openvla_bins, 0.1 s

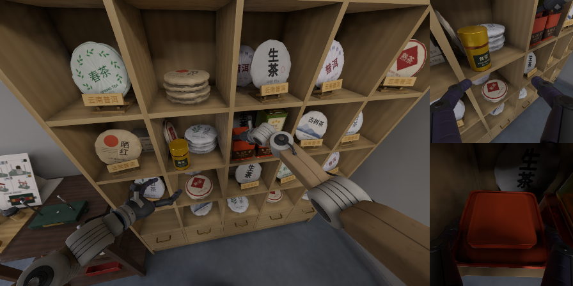R 142 -35 747, -14 -2 99, 98 -11 14, 114, tips 0 -65 146, 0 65 147. L -178 159 526, 41 -25 88, 90 27 -35, 96, tips 0 56 146, 0 -56 147. Base. Head 0 38. Camera 1634, 0 -79 -62

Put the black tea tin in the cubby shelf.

128 128 128 128 128 128 246 128 126 129 128 130 129 128 128 128 128 128 128 195 128 128 128 128 128 128 128 128 128 128 128
